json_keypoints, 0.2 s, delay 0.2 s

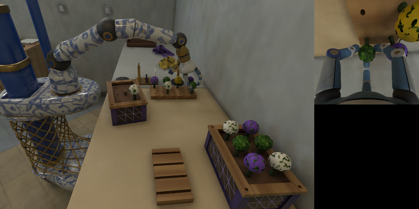R 767 -86 877, 40 -5 -91, 56 80 20, 40, tips 0 -28 146, 25 14 146, -24 13 146. Base. Camera 473 -893 1269, 10 84 -54, 99 -10 4
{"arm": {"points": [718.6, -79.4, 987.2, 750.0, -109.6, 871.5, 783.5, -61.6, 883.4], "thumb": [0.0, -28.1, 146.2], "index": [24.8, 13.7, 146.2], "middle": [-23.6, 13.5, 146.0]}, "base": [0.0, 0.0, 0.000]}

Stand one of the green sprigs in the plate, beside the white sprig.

{"arm": {"points": [713.4, -80.9, 1029.1, 749.5, -104.4, 915.0, 773.7, -69.7, 923.7], "thumb": [0.0, -21.2, 144.0], "index": [15.8, 9.6, 143.2], "middle": [-15.6, 9.0, 143.1]}}
